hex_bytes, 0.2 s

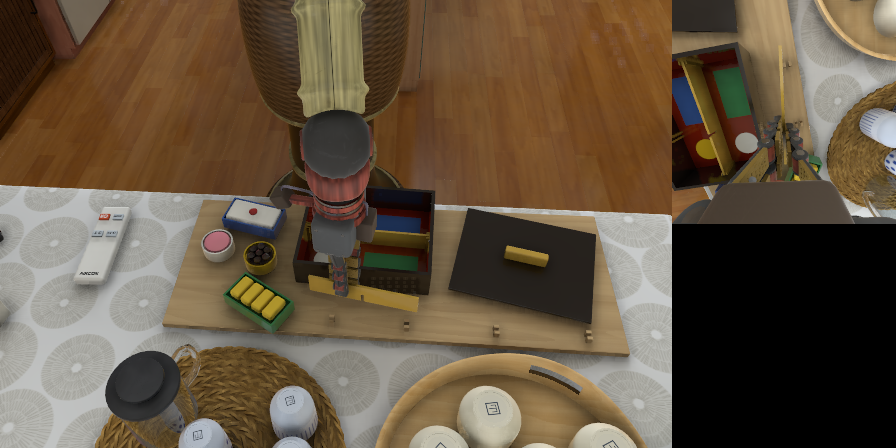R -19 710 489, -1 100 -1, -27 -1 -96, 2. Camera 792, -3 76 65, 100 4 0

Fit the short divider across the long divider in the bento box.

7EE77C6737E58089BCFFF
